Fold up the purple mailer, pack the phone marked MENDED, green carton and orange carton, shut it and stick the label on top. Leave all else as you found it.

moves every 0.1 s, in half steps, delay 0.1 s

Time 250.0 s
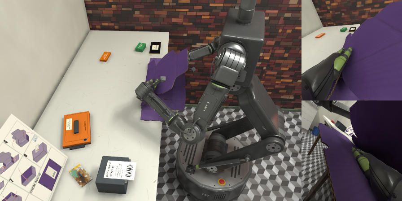C543 R516743535468588465440453436030t556604574i527644597m505654602r482646597l460624584e611705602 L506723502550584521531505405031t555397576i527356596m504347602r482355598l460377585e539702418

Ri499497503m499501499r500497503l501497503 L490468499504502446500t500499499
Ri499498501m499499500l500500499 L487464503505502447500t500499498
Ri500501498r500499500 L480458502504504449500i500503503
Rm500499501 L475454502504504449500
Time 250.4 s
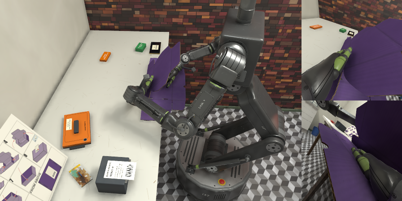C543 R516743535467588465440452436030t556604575i526642598m504654602r482644598l460622587e611705602 L504715502578558523530497405026t555396575i526361602m504349604r482355598l460377585e533701424

Rt499500500i500501499l499501498 L472454502504504449500i500501501m501498498
Rr500499502l499500498 L472454502503502450500
Rl499500498 L469456506501496452500i501499499m500497497
R504514501l499500498 L465458507499490452500i501498498
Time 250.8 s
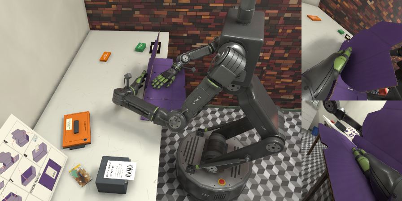C543 R516743535467588465440452436030t554604575i527644596m504654602r483645597l460623586e611704602 L497702503595519524526487404027t555396574i526362603m504347603r482355598l460377585e523698434

Rt500501500r500499501l499500497 L461458509496488452500i501498497m500499499
R504512501t502500500m500500499l499501497 L458460506495486454500i501495495
Rr500499501l500499499 L454468495490482455500
R503512500t501499500i500499501m501499501r500498502l499502496 L450476479486482457500i500497497
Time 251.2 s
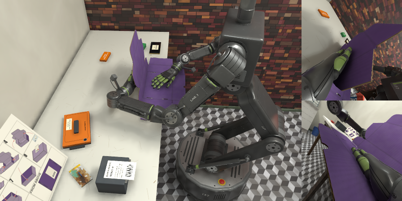C543 R516743535467588465440452436030t556604574i526644596m504655600r482646596l460624583e611704602 L488693504593486534530473409030t555396574i527357598m504347602r482355598l460377585e520696438

Rl499502495 L452482457485482462500i500499499
Rt500499500r500497503l500500499 L462488437486484470500i500500499
R504512501t500500501i500499502m500498503l501498504 L477496415490486481500i500500499
Rt502499501r499497504 L492500404492486494500i500500499
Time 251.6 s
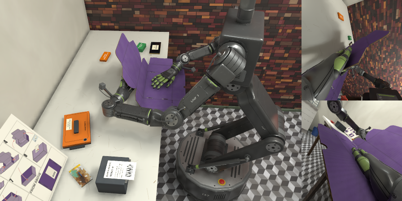C543 R516743535468588465440452436030t554604574i527644596m505655600r483646596l459625580e611705602 L479690494584470546532458415030t555396574i527357597m504347602r482355598l460377585e520694433

Rl501499504 L505500416489478504500
Ri500500501m500498503l500501499 L519500437484468510500
Rt499500500i500499501m500498502r500497504l500500501 L528498458480462515500
R504514501i500498502m500497502r500497503l500498502 L533494473479460516500
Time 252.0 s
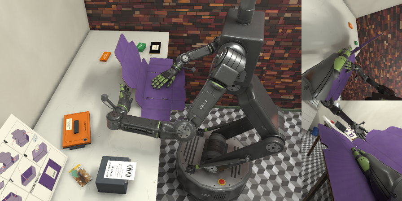C543 R516743535467588465440452436031t556603575i527644597m504654602r482646597l460624583e611704603 L481690478573479565549451428030t555396574i527357597m504347602r482355598l460377585e529694416

Ri500495505m500496503r500496504l500498502 L534494479479460519500
Rt499501500i500500499m500498501l500499501 L532494480479466525500
Rt502500500r500498502 L524494484483486536500e550480456
R504516501t500501500i500501497 L516496487485504542500
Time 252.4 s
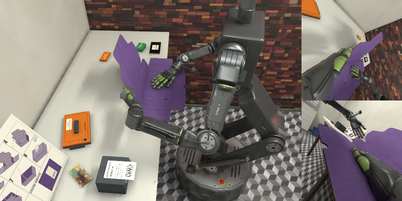C543 R516743535467588464440452436028t555604574i526642599m504652603r482644599l460623585e611704603 L487690474555502583574453452030t555396574i527357597m504347602r482355598l460377585e549692399

Rt500500499i501501498m500500501 L511498491487510547500
Rt499500500i501501498m500500501r500498502 L511498491487512547500
Rt495502500i501500497 L512498489487512547500
Rt497501501i502500497r500498502 L512496489487512547500
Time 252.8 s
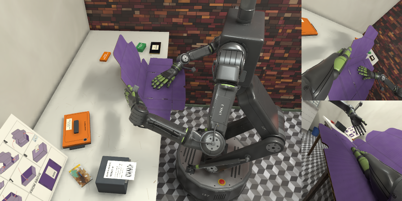C543 R516743535467588465440452436030t558603574i526643598m504653602r482645597l460623585e611704603 L490691471555530578583476450030t555396574i527357596m504347602r482355598l460377585e552689395

Rt495502500i501497500m501499502 L512496489487512547500
Rt500500501i501499499 L512498489487512547500
Rt502499500i499499502r500498503l500499501 L515498489487512547500
Ri499501501m500496504 L516498490487512547500
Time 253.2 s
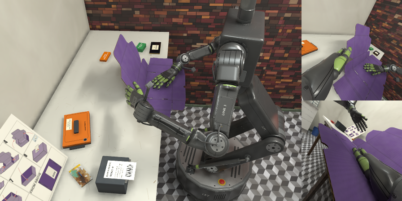C543 R516743535468588465440452436028t553605574i527642596m505654602r482645597l460623584e611704603 L493691467546556569582501443030t555396574i527357597m504347602r482355598l460377585e555689394

Rt504498501m500495505 L515498492485512545500
Rt500500501i500499502m500496504l500499501 L513500490485510545500
Ri500500501m500499500r501498502 L515500489487510547500
Rt502499500 L516500490487512547500
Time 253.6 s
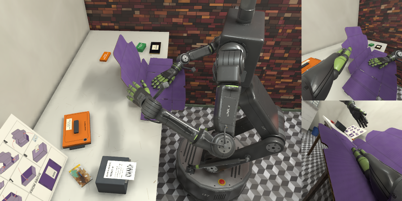C543 R516743535467588465440452436029t555604575i527643597m505653603r482645598l460623585e611704603 L495692464528576559573523436030t555396574i527357597m504347602r482355598l460377585e561690393

Rr500499501l500499501 L516500490487512547500
Rm500498502r500498502 L516502490485512545500
Rm500499501l500499502 L516502490485512545500
Ri500500499 L515502489488510542500
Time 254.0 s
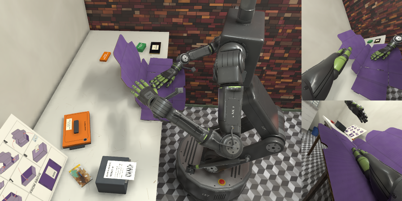C543 R516743535468588465440452436029t555604574i527644597m505653601r483645597l460623585e610704603 L498693461503587549555539426030t555396574i527357596m504347602r482355598l460377585e569694395

Rm499499501 L508500494492506525500
Ri500500499l499500500
Rt503498500i500500501l500499501
Ri500500501
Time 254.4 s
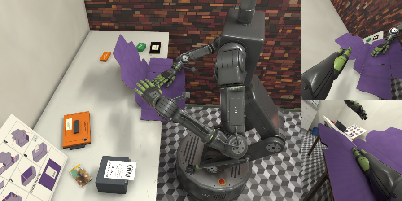C543 R516743535468588465440452436029t555604574i527643596m505653601r483645597l460624585e610704603 L499693460491589545546544423030t555396574i527357596m504347602r482355598l460377585e574696397

Rm499499502
Rt505498500r499497503l499499500
Rt506498500l499499501 L502498504
Rm499498502l499498501
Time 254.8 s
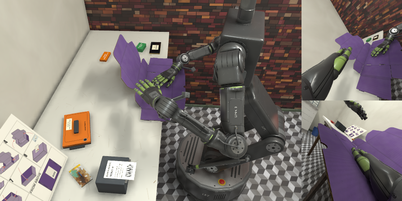C543 R516743535468588465440452436031t556603574i527644597m504653602r483645597l460623585e610704603 L499693460491589545546544423030t555396574i527357597m504347602r482355598l460377585e574696397

hold
Rt501499500r499497503
Rm500499502l500499501
Rt500500501l500500501
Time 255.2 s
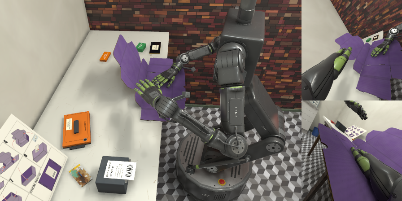C543 R516743535468588465440452436031t558603574i527644597m504653602r482644597l460622585e610704603 L499693460491589545546544423030t555396574i527357597m504347602r482355598l460377585e574696397

Rt499501500r500497504 L503500500498504509500
Rt500501500m500500501r499498503 L509500495495508525500
Rt497501500m501499501r500497504l501498502 L509500495495506525500
Rt496501500m501498502 L504500498495502512500
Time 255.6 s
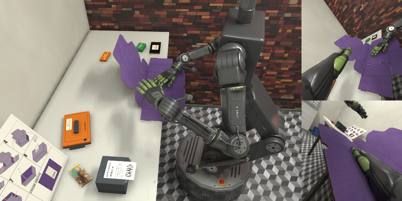C543 R516743535468588465440452435031t559603574i527644597m503654602r481645597l459623585e611704603 L500693459481588544537547420030t555396574i527357597m504347602r482355598l460377585e578698399

Rt498500501m501499501r501497503
Rt496502501
Rm502500500l501499502
hold
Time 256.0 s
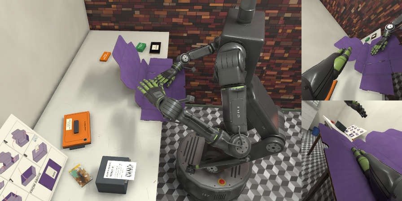C543 R516743535467588465440452436029t555604574i527644597m504653603r482644598l460622586e611704603 L500693459480588543536547419030t555396574i527357596m504347602r482355598l460377585e578698399

Rm501500499l500500501
R502514501m501500499r500499502 L495500503500502500500 B499499501
R497514503501500498500m501500499 L489500507 B497498504
R495514506501502498500t502499500m501500498r500499502l499500500 L484498510500502500500 B496497507
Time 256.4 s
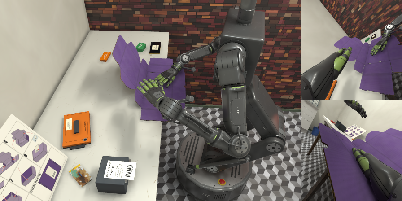C543 R516743535467588465440452436029t554605574i527644597m505653603r482645598l461623586e611704603 L500693459481588543536547419030t555396574i527357597m504347602r482355598l460377585e578698399

R494514508m501500498r500499501l499499500 L480498512500504500500 B495496509
R491514508501504498500t502499500m500500497r500499501l499500500 L474498512500504500500 B493494511
R489514509501506498500t503499500m500501496l499500499 L470500514500506500500 B491493513
R489514509498506499500m500502495r499499500 L467498517500506500500 B490493514
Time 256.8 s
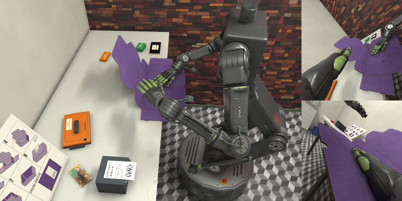C543 R516743535467588466440452436029t554604574i527644597m505653602r483644599l460623586e610705603 L500693459481588543536547419030t555396574i527357596m504347602r482355598l460377585e578697398

R488514511500506497500m500501497r499499500l500501498 L466498519500506500500 B490492516
R485514511501506498500m499500501r499500499l500501499 L462498518500506500500 B489491517
R483516514500506500500m499500502r499500499 L459498521502508501500 B488491518
R483514514500508500500r499500498l501501498 L459498521502508501500 B488490519
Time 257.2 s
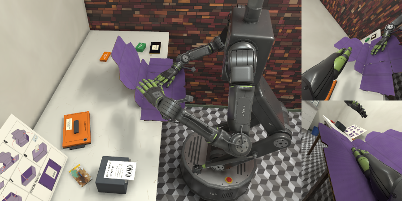C543 R516743535467588465440452436030t556604574i527644597m505654599r483644599l460622586e610705605 L500693459481588543536547419030t555396574i527357597m504347602r482355598l460377585e578695398

R483514514501508498500m500499502r499500498 L458498519500508500500 B488490520
R483514514501508498500r499500498l500502498 L458498522500508500500 B488490519
R483514514501508498500r499501497l500501499 L459498521499508502500 B488491518
R484514513500506500500r499502496l500501498 L460498519499506502500 B488491518
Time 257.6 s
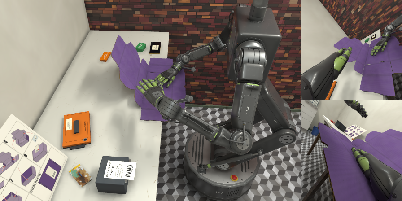C543 R516743535467588466440453436030t556604574i527644597m504654602r483644598l460623586e609706606 L500693459481588543535547419030t555396574i527357597m504347602r482355598l460377585e579694400

R487514512498506499500r499502495l499502497 L463498519500506500500 B489492517
R488514511500506497500r499503494l500501499e503508487 L467500517500506500500 B490492515
R489514509501506498500i500500499r499503493l500500499e503508487 L470500514500506500500 B491493513
R492512509500506500500t501499501r500499500 L474498512500504500500 B492494512
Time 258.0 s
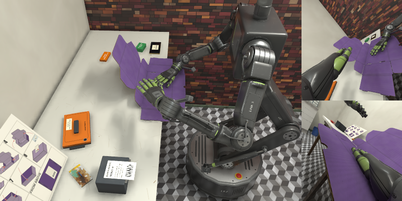C543 R516743535468588465440452436030t556604574i527644596m504654601r482647594l460624584e609707607 L500693459481588543536547419030t555396574i527357597m504347602r482355598l460377585e580692403

R494512508i500499501m500499502r501498503l499500499 L480498512502504501500 B494495510
R496512505501502498500m500498502r501495508l500498502 L485498508 B496496507
R499512504503502500500m500498503r501498504l499499501 L489498507500502500500 B497497505
Rm500498502r500499502l500497503
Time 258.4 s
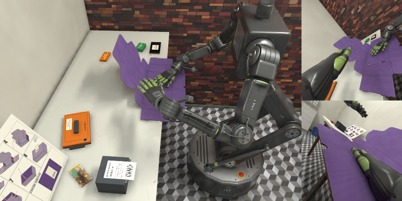C543 R516743535468588465440452436030t556604575i527644596m505654601r482646596l460624583e608707607 L500693459481588543536547419030t555396574i527357596m504347602r482355598l460377585e581692406

Ri500499501m500498502r500499502
Rm500499502l500499501
R504514501500500500500t501500500i500499501m500498502
hold
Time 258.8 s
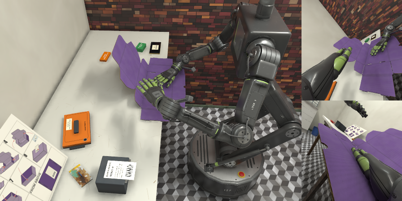C543 R516743535467588465440452436030t556604575i527643597m505654601r482646596l460623584e609707607 L500693459481588543535547419030t555396574i527357596m504347602r482355598l460377585e581692406

Rm500499501r500498502
Rt501499500m500498502
Rt500499500
Rm499497503r500498503l500499502
Rt500500499
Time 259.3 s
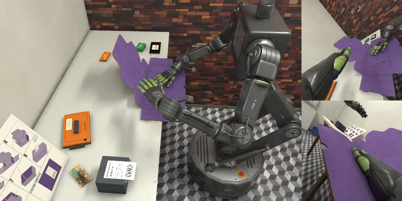C543 R516743535467588465440452436030t555604574i527643597m505654601r483646597l460623584e608707607 L500693459481588543535547419030t555396574i527357597m504347602r482355598l460377585e581692406

R506516502t502499500
Rt501500500r500496504l500498503 Lt504502502i499502503m500501501
Rr500495505 Lt520521513i498511511m500508507r500503503
Rm499498503 Lt521550531i496519518m500519515r502510510l502503504
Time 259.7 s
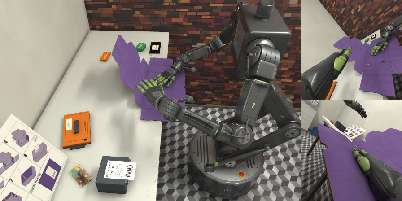C543 R516743535467588465440452436029t554604574i527643597m505653602r483645598l460623585e608707608 L500693459481588543535547419030t558398575i526357598m504347602r482355598l460377585e581692406

Rt501500500r500499501l501496504 Lt497578545i496528521m500529518r504526519l505506507
Rr500499501l501496504 Lt453592539i496527517m500536516r504525517l509513513
Ri500501500m499499501 Lt442572521m500524509r503526514l509513512
Rr500499500l500499501 Lt459540505i499510505m500516504r502516506
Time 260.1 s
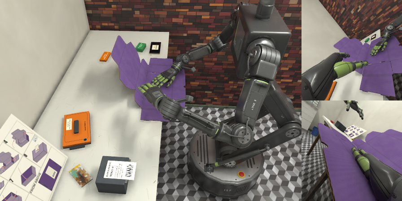C543 R516743535467588465440452436029t556604574i527643597m504653603r482644598l460622587e608707608 L500693459481588543535547419083t549483625i522388621m504382623r486380617l467386595e581692406

Rt500500501l500499500 Lt484519497m500508501l503504503
Ri500500499l501500500 Lt491507498r500504501l502504503
R504506501i500499500m500499501r500498502 L500498506498502499500
R503478503 L502498520491508498500
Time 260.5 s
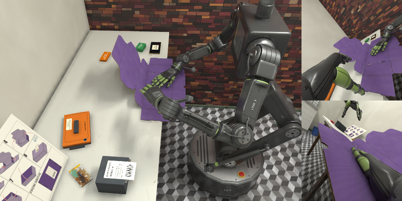C543 R516743535467588465440452436030t557604574i527644597m504653602r482645597l460623585e608707608 L500693459481588543535547419096t520511624i521395624m504393625r488393621l471393600e581692406

R503448513 L502500535485516496500
R499424541500498500500m501501499r500501500l499501499 L503500555480524493500
R497420568501494498500 L508502572474528494500
R496426583503494497500r500502499 L507506585473530495500
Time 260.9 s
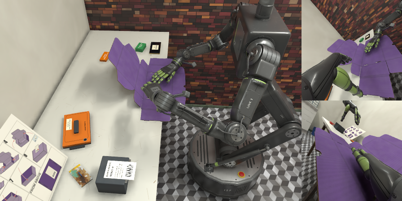C543 R516734539468588466440453435029t556604575i527643597m504652603r482643599l461622586e609705612 L500694466489593536527538411096t515512623i521395625m504394625r487393622l472396602e574689408

R498432590503494497500 L507512592475528495500
R498434590503494497500 L507518595478522498500
R498434590503492497500r500501498e501450545 L507520595482518500500
R496434588503492497500 L505522593484516500500
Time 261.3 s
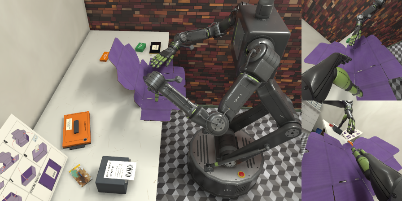C543 R515717561472590466442456431030t556604575i527643597m505653602r482645598l460623585e608689628 L502698487498599517508517402096t515512623i521395625m504394625r487393622l472396602e557686422

R495434590503494497500 L505522593484516500500
R495434590504494498500r500499501 L504522592484516500500
R496438583503494497500 L503520586486516501500
R497450566503496497500 L505516569489512501500
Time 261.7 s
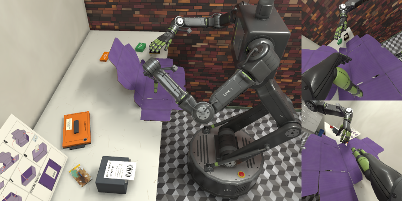C543 R514704578475591467445458428030t556604575i527643597m505653602r482646596l460623585e608682634 L502703505500600506497506400096t515512623i521395625m504394625r487393622l472396602e549686434

R500464544 L504510545492508501500
R500482518501498498500 L503504518
R502494501
hold
